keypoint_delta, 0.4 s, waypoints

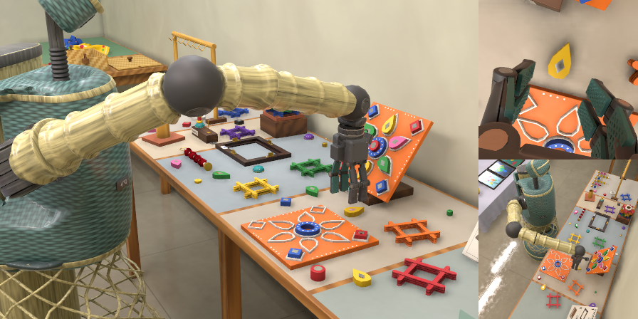R 259 617 1465, -1 100 0, 45 1 -90, 66. Base. Camera 1487, -1 34 94, 100 3 0

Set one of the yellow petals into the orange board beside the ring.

R518520518503500501501499500 B500500500
